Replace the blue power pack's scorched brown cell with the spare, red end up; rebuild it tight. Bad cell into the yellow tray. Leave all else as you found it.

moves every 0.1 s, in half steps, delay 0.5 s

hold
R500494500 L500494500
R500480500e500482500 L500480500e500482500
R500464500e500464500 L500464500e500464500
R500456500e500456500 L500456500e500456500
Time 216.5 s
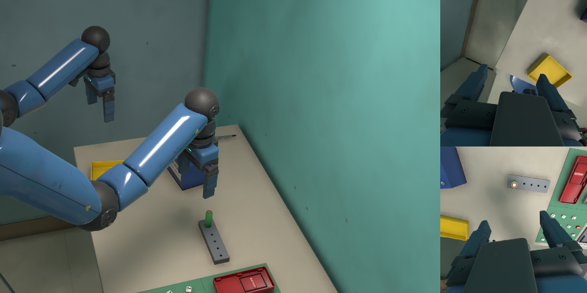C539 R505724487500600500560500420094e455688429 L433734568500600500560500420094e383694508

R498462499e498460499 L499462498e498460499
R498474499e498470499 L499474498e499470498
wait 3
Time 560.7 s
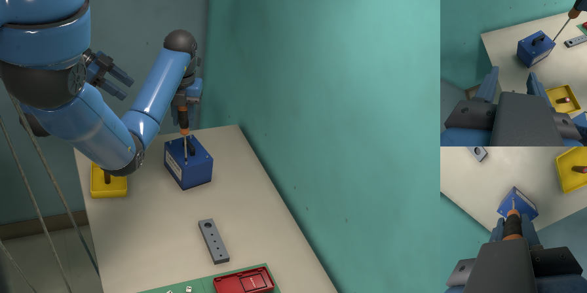C539 R495711531508600503401507512030e464679458 L453719577582556489480510402055e412693503

R501500498491390495500
R501500498491390495500
R498500499490390497500
R500498500490390497500
R500498500490390497500
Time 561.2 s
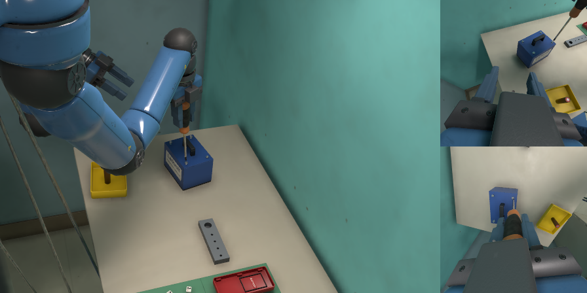C539 R495710531508600503438507422030e464678458 L453719577582556489480510402055e412693503

R501500498490390497500
R501502498490390497500
R502502501490390497500
R502504501490390497500
R500504500492398498500
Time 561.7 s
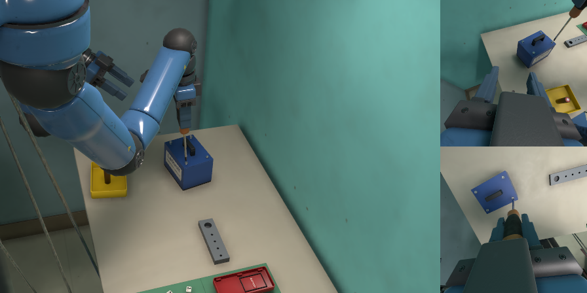C539 R495710531508600503536500407030e464678458 L453719577582556489480510402055e412693503

R500508500496436499500
R500512500501484498500
R499510498504542501500
R499504498506588502500
R499502498507608504500
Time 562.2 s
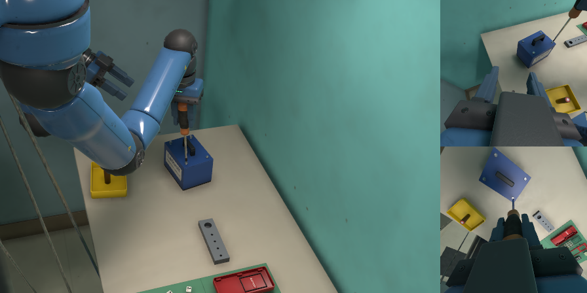C539 R495711531508600502598492484030e464678458 L453719577582556489480510402055e412693503

R499502498507610504500
R499502498507610504500
R498502499507610504500
R498502499509610505500
R499502498509610505500
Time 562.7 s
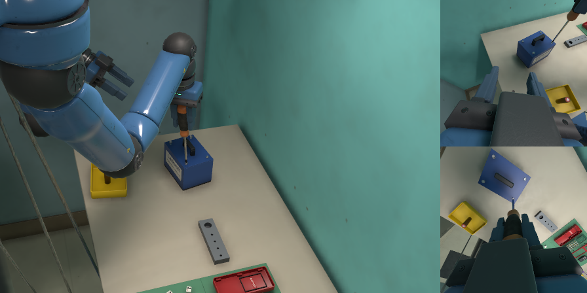C539 R495713531509600503591493460030e464679457 L452719576582556489481510402055e412693503

R498502499509612505500
R498502499507610504500
R498502499507610504500
R500502500509610505500
R500502500509610505500
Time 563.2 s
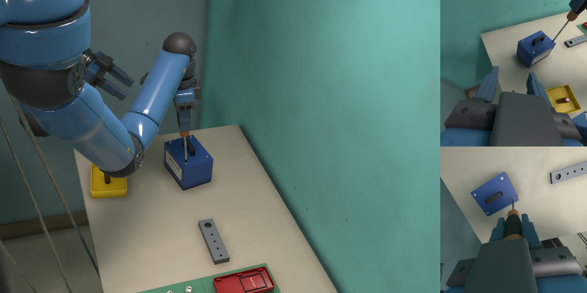C539 R495713531509600503511502401030e464679457 L453719576582556489480510402055e412693503

R500502500509610505500
R500502500509610505500
R500502500507604504500
R500502500505564503500
R498502499502522501500
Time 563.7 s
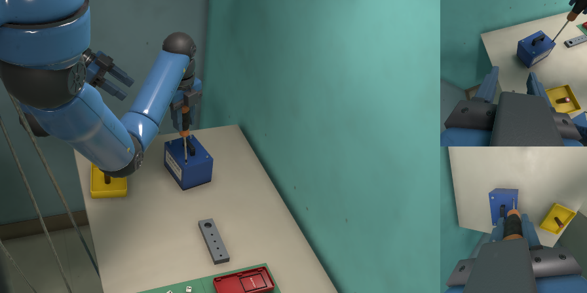C539 R495713531509600503420509441030e464679458 L453719577582556489480510402055e412693503

hold
hold
R500490500
R500482500499492502500
R500484500496450501500
